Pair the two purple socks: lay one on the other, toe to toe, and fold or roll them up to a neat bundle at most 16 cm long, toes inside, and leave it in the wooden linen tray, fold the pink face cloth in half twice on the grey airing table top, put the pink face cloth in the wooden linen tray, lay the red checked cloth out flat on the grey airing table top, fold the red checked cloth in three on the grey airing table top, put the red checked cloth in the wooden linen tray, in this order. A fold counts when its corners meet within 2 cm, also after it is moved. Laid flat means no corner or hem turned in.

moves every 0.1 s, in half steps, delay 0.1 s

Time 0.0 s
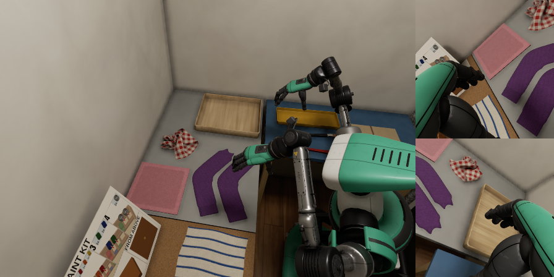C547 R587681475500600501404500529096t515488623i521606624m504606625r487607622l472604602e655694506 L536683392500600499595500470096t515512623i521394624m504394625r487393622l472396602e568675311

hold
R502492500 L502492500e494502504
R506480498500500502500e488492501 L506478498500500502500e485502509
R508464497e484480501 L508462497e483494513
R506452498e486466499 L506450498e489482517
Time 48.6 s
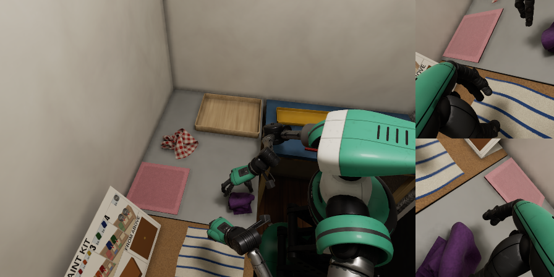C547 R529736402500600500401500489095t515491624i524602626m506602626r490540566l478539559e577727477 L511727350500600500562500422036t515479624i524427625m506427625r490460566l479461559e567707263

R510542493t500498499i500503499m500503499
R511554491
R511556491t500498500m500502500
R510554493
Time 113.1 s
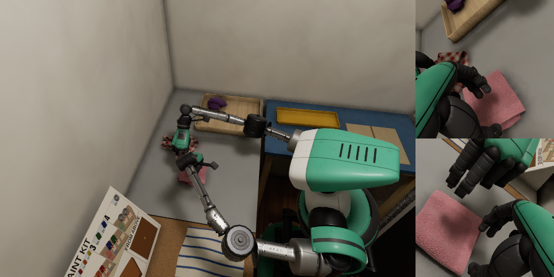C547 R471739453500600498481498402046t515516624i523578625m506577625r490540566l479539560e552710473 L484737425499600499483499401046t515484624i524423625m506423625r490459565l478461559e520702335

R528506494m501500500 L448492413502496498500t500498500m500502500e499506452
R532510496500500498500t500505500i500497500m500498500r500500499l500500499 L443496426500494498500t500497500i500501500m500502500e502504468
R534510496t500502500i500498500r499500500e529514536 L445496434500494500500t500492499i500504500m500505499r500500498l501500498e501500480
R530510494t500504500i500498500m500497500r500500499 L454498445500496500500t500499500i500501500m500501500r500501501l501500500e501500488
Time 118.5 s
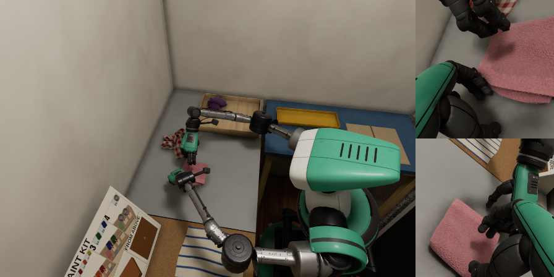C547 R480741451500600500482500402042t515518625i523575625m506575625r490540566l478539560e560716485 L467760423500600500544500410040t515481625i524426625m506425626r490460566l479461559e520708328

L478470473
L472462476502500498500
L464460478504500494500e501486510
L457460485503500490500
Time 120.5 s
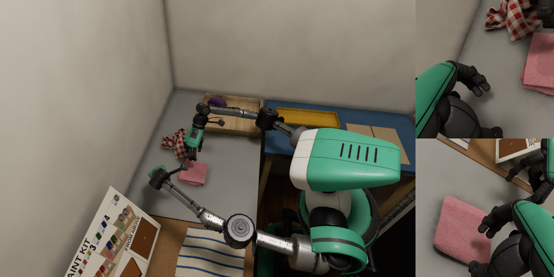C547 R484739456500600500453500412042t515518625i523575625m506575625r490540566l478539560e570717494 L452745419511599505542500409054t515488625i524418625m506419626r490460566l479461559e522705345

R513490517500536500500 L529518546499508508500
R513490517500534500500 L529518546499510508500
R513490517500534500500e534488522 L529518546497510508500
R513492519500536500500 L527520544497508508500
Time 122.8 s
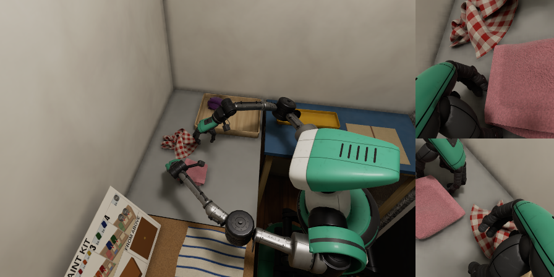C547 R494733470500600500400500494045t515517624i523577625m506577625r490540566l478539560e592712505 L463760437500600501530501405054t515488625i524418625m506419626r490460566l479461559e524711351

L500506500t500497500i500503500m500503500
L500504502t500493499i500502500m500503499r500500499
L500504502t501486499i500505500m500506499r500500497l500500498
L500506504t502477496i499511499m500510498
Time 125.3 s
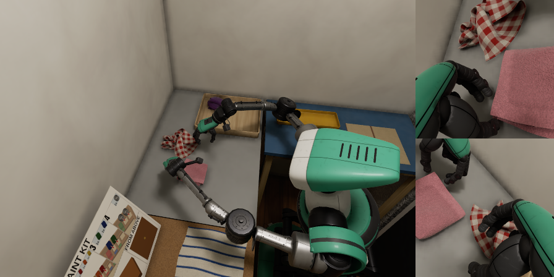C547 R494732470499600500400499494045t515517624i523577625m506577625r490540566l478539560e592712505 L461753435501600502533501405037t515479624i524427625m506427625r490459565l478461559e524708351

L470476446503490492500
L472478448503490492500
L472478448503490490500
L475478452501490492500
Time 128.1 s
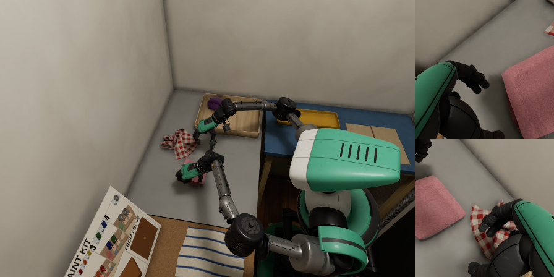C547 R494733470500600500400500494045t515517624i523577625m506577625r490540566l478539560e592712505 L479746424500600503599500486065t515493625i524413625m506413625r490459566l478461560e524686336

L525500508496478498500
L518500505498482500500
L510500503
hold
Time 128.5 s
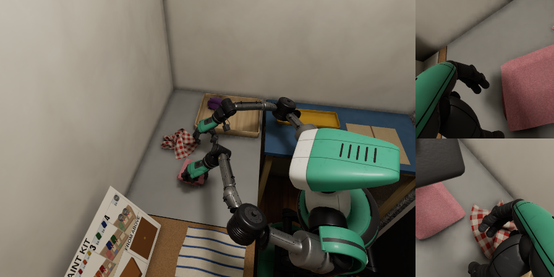C547 R494733470500600500400500494045t515517624i523577625m506577625r490540566l478539560e592712505 L484747425500600500600500504065t515493625i524413625m506413625r490459566l478461560e526684343

hold
hold
L502520500500498494500
L502540502499496488500
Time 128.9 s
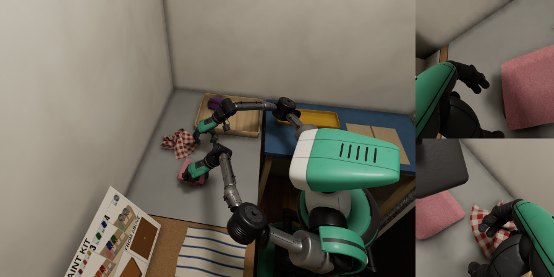C547 R494733470500600500400500494045t515517624i523577625m506577625r490540566l478539560e592712505 L485747426500600500600500504065t515493625i524413625m506413625r490459566l478461560e526684343

L500546502499496488500
L498544500
L500536500502500498500
L502526500
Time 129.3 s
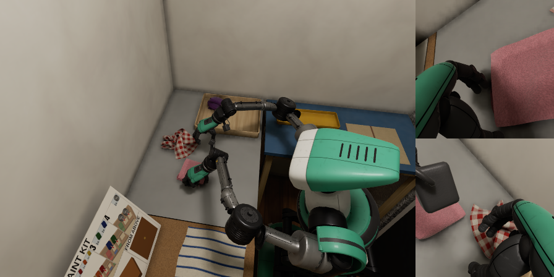C547 R494733470500600500400500494045t515517624i523577625m506577625r490540566l478539560e592712505 L485757426507600500600493507065t515493625i524413625m506413625r490459566l478461560e525690345

L502512500500500500500e500502502
L500504500t500498500i500502500m500503500e502496504
L498500500t500495500i500503500m500502500
L496500498t500498500i500502500
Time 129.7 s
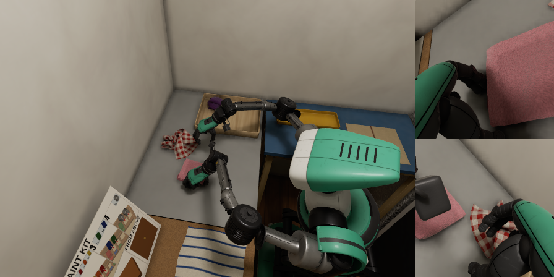C547 R494732470500600500400500494045t515517624i523577625m506577625r490540566l478539560e592712505 L485759426507600500600493507063t515493625i524414625m506414625r490459566l478461560e524691345

L494502498t500498500m500501500
L492500499t500488499i500507500m500507499r500500499l501500499
L494500500t501474496i499513499m500513498r500500497l501500497
L496500500t502465492i499518498m500518496
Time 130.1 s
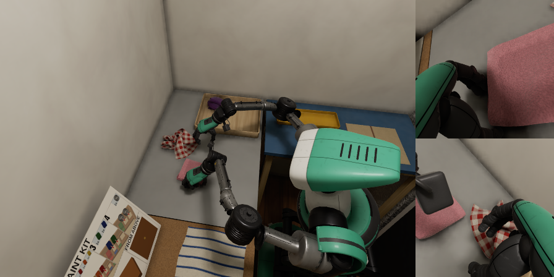C547 R494733470500600500400500494045t515517624i523577625m506577625r490540566l478539560e592712505 L483760426507600500600493507043t515479624i523422625m506421624r490459565l479461559e524692345

Lt502474493i499516497m500516497r500500497
Lt501491498i500510499m500509499r500500497l501500498
L500498500t499504502i500504500m500504501l501500498
Lt499509504i501501501m500500502r500500497l500500498
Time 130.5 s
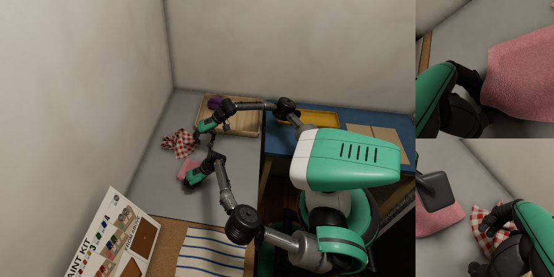C547 R494733470500600500400500494045t515517624i523577625m506577625r490540566l478539560e592712505 L483760426507600500600493506006t517457619i523436623m506436622r490459561l479461556e524692345

L500498500t499508504m500500502r500500497l500500498
Lt499506503l500500498
Lt500504502i500500501r499499498l500499499
Lm500500501r499499500
L500496498t500502501r500499502l500500501
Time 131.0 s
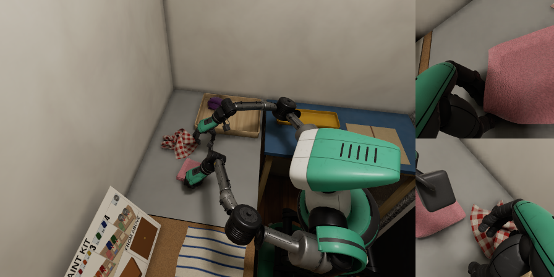C547 R494733470500600500400500494045t515517624i523577625m506577625r490540566l478539560e592712505 L483760426507600500600493506016t515467623i523436624m506436624r490459558l479460553e524692345

L498486494r500500503l500500502
L495476488500500502500r500500503l500501503
L489464481499500508500m500501500r500500503
L482458477499502510500t500504500i500497500m500497500r500501505l501501504
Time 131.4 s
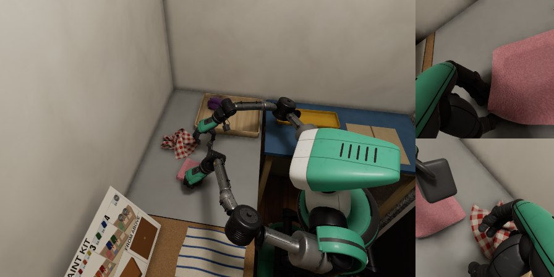C547 R494733470500600500400500494045t515517624i523577625m506577625r490540566l478539560e592712505 L482756424506600500600494506018t515469624i523437625m506436625r490459561l478460556e524689343

L476464480501508508500t500510500i500491500m500491500r500502503
L481478485502512504500t500515500i500486500m500486500r500500502
Li500488500r500500501l500500501
hold
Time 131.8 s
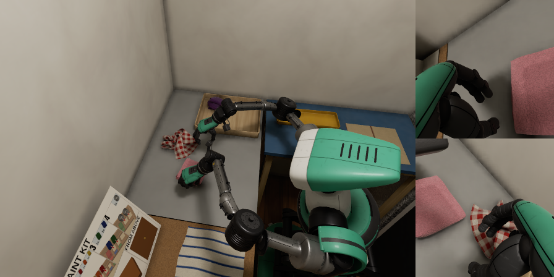C547 R494733470500600500400500494045t515517624i523577625m506577625r490540566l478539560e592712505 L478750420501600500600499501034t515478624i523428625m506428625r490460565l479461559e524687339

Lt500503500
L500498500m500499500
L494496496500508500500
L482492495502522502500
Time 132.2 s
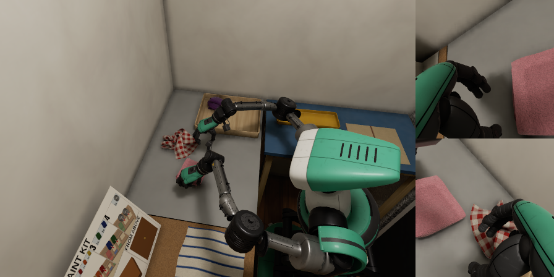C547 R494733470500600500400500494045t515517624i523577625m506577625r490540566l478539560e592712505 L478750420501600500600499501048t515485624i523421625m506422625r490460566l479461559e524687338

L473492494504532502500
L471492492504532502500
L471494492504530500500m500501500
L473494494504530500500
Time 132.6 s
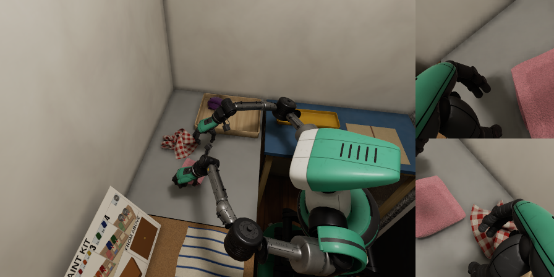C547 R494733470500600500400500494045t515517624i523577625m506577625r490540566l478539560e592712505 L472748419500600503598500478049t515485624i523421625m506421625r490460566l479461559e523690331

L474494496504530500500t500497500i500501500
L473494494504530498500t500492499i500503500m500502499r500499498l500500498e499508480
L473492494504530498500t500498500i500501500m500501500r500499500l501500500
L473492494504532500500t500501500r500500501l500500501
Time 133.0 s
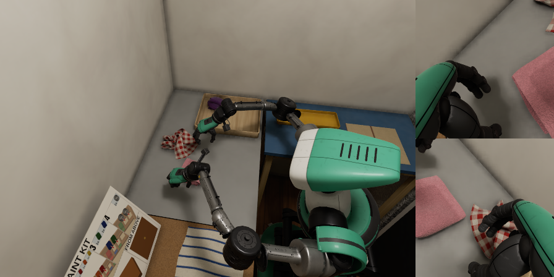C547 R494733470500600500400500494045t515517624i523577625m506577625r490540566l478539560e592712505 L467748418502600505591500459045t515482624i523422625m506422625r490460565l479461559e522692327

L475494494504532498500
L473494494504530498500
L474494496504530498500
L476494496504530498500
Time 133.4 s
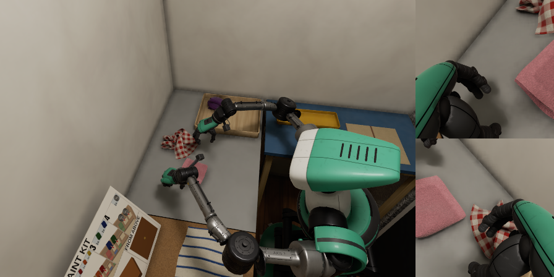C547 R494733470500600500400500494045t515517624i523577625m506577625r490540566l478539560e592712505 L461746417505600506579500439045t515483624i523423625m506423625r490460566l478461560e521696326

L475494494504530498500i500501500
L473492494502532498500
L474494496502532498500
L476494496502528498500
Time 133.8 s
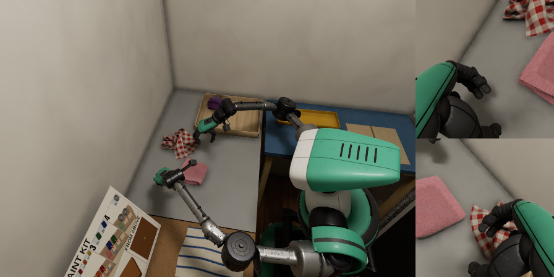C547 R494733470500600500400500494045t515517624i523577625m506577625r490540566l478539560e592712505 L455745416509599507563500423045t515483624i523423625m506423625r490460566l478461560e520702330

L478494496502524498500
L482494497502522500500
L490498499500516500500
hold
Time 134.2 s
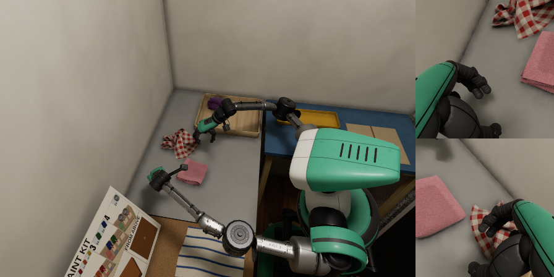C547 R494733470500600500400500494045t515517624i523577625m506577625r490540566l478539560e592712505 L450744415512599507547500412045t515483624i523423625m506423625r490460566l478461560e521704341

hold
L500498498
hold
hold
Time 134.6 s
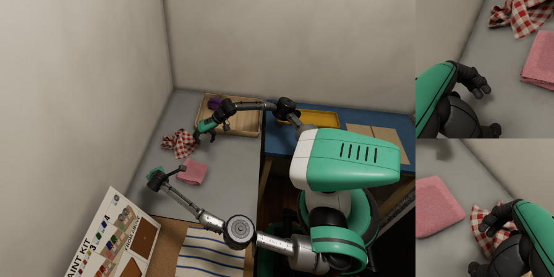C547 R494733470500600500400500494045t515517624i523577625m506577625r490540566l478539560e592712505 L450744415512599506545500411045t515483624i523423625m506423625r490460566l478461560e522704344

R500500498500508500500t500503500i500497500m500497500 L515494487500496502500t500498500i500502500m500502500
R498502496500516500500t501504500i500498500m500498500l500500499 L530490472500490502500t500496500i500501500m500501500r500500499l501500499e485492399
R495502492500522498500t501513498i500494499m500494499r500501498l501501498 L543486455498486502500t501489499i500505500m500505499r500500498l501500498e494484384
R495502490500528498500t500503500i500498500m500499500r500501500l501500500 L556482446498484502500t500499500i500501500m500501500r499500500l501500500e506478381
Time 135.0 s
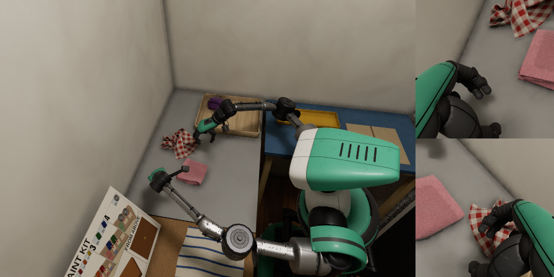C547 R494733470500600500400500500041t515519625i523575625m506575625r490540566l478539560e591712505 L453743412511599506548500412042t515482624i523425625m506424625r490460566l479461560e520703333

R493506490500534498500t500498500m500499500r500500501 L566480437498482502500t500493499i500504500m500505500r500500499l500500499
R493506490502536498500l500500501 L571478433498480502500t499505501i500499501m500499501r500500501l500500501
R493506490500536498500t500497500 L573478433496480502500i500499500
R493504490500536498500 L573476433496480502500
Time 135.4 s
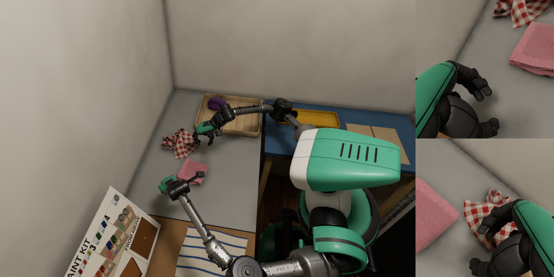C547 R492734468501600499403501523037t515521624i523573625m506573625r490540566l479539560e586712503 L466739399507600506560501420033t515476624i523428625m506428625r490460565l479461559e523699307

R493506492500536496500 L573476433496478504500e544476417
R493506490500536496500 L573476431494478502500e549476422
R493506490500536498500 L573476431494480502500e549486430
R493506492500536498500 L573478433494480502500e548494436
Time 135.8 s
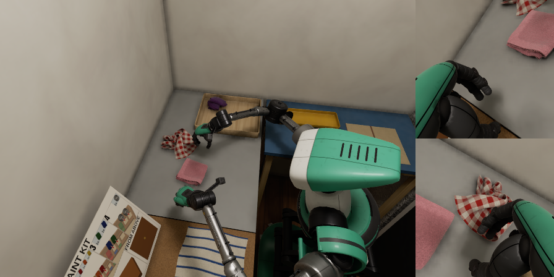C547 R491735466503600498413504549038t515520624i523573625m506573625r490540566l479539560e580712500 L482734384503600505572501430040t514481625i523426625m506426625r490460566l479461560e533694288

R493504492500538498500 L570476435496480502500e552496442
R495506490498538498500 L564478439494480500500e548498448
R493504490498536498500 L554480448494482500500e539502461
R493506492500536498500 L545484457496486500500e534502472
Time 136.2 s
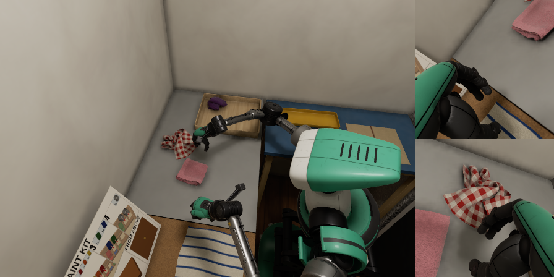C547 R489737464504600496430506571038t515520624i523573625m506573625r490540566l479539560e573712496 L496729370500600503581501442040t514481625i523426625m506426625r490460566l479461560e544693275

R493506490500536498500e472492478 L532488470496492500500
R493508490498536498500e472482478
R493506490498536498500e476478480
R493508492498536498500e476480478
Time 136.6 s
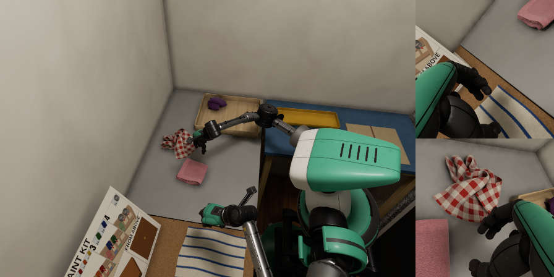C547 R488738462503600493452507587038t515520624i523573625m506573625r490540566l479539560e566710491 L503727364499600501585501448040t514481625i523426625m506426625r490460566l479461560e550694270

R493504492498536500500e478478477 L500498500
R495504490498536500500e478478475
R495506490498536498500e478482475
R493506492498536498500e480480475
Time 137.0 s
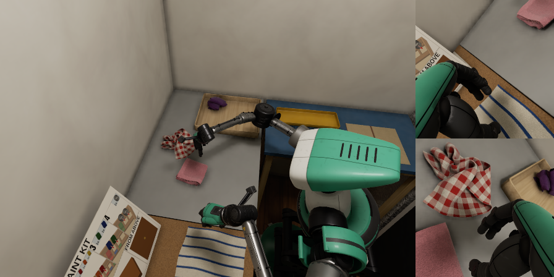C547 R486740460502600491481510598038t515520624i523573625m506573625r490540566l479539560e560705485 L503727364500600500585500448040t514481625i523426625m506426625r490460566l479461560e549694270

R493506492498536500500e482476475
R493502490498536500500e486470475
R495504490496536500500e482478473
R493506492498538500500e486478473
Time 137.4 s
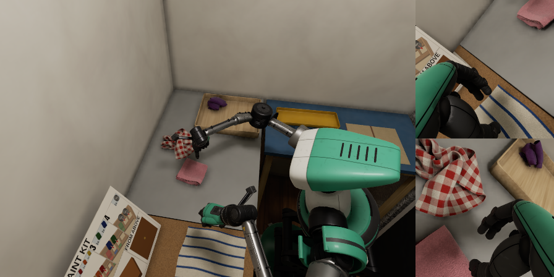C547 R485741459500599489505511599038t515520624i523573625m506573625r490540566l479539560e557700480 L503727364500600500585500448040t514481625i523426625m506426625r490460566l479461560e549693270

R493506492498536500500e486480473
R495504492498532502500e486488477
R498504494498526500500e489494481
R498502494498522500500
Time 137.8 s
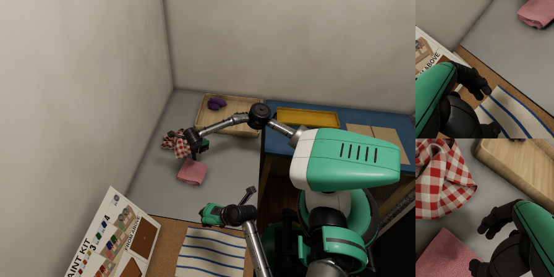C547 R483743457496599488531513594038t515520624i523573625m506573625r490540566l479539560e554697475 L503727364500600500585500448040t514481625i523426625m506426625r490460566l479461560e549694270

R498500496498516500500e497490488
hold
R500498500
hold
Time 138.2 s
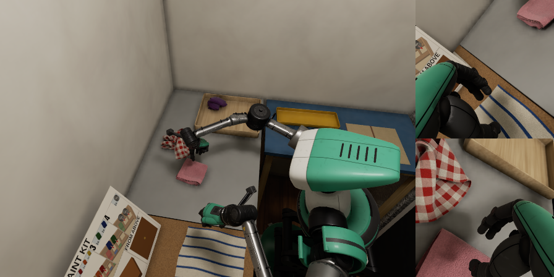C547 R483743456494599487542514589038t515520624i523573625m506573625r490540566l479539560e553695472 L503727364500600500585500448040t514481625i523426625m506426625r490460566l479461560e549694270

hold
R502522498
R502542498502500502500e502504504
R502550498e502494500
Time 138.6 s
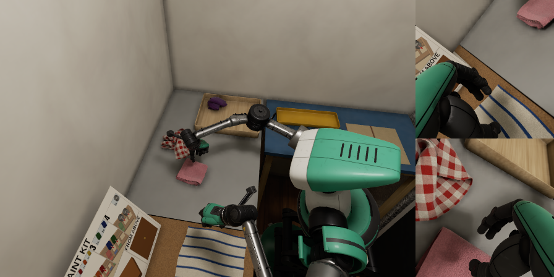C547 R483746456495599487542514590038t515520624i523573625m506573625r490540566l479539560e552696472 L503727364500600500585500448040t514481625i523426625m506426625r490460566l479461560e549694270

R502544498e500496498
R502538500e498506500
R502528500e498506500
R500514500e500508502
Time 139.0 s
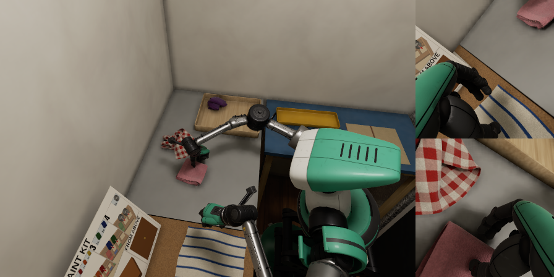C547 R483756456494599488542514590038t515520624i523573625m506573625r490540566l479539560e552696472 L503727364500600500585500448040t514481625i523426625m506426625r490460566l479461560e549694270

Re500502500
hold
R500500500
R500502500
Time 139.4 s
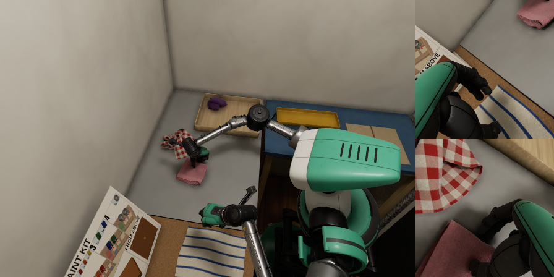C547 R483756456494599488542514590038t515520624i523573625m506573625r490540566l479539560e552697472 L503727364500600500585500448040t514481625i523426625m506426625r490460566l479461560e549694270

R500504500
R500504500
R500504500
R500504500t500502501i500497500m500497500
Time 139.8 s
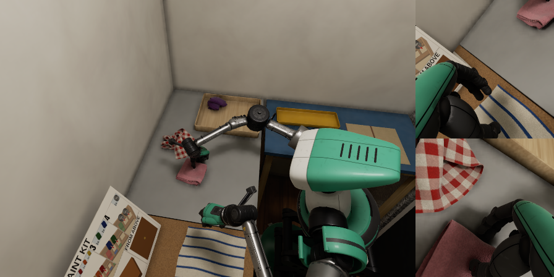C547 R483757456494599488542514590037t515521624i523573625m506573625r490540566l479539560e552697472 L503727364500600500585500448040t514481625i523426625m506426625r490460566l479461560e549694270

R500504498t500504500i500495500m500495500
R500502496t500505500i500495500
R498502494t500505500i500495500m500495500
R498502496i500495500m500495500
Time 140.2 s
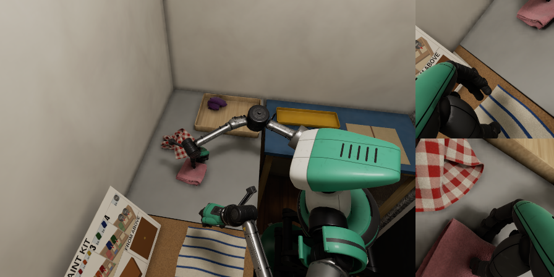C547 R483757455493599488542514590030t515523624i523568625m506569625r490540566l479539560e552697472 L503727364500600500585500448040t514481625i523426625m506426625r490460566l479461560e549694270

R498502496t500504500i500495500m500495500
R498504496t500505500i500494500m500495500
R498506494t500505500i500494500m500495500
R498504494t500505500i500494500m500495500
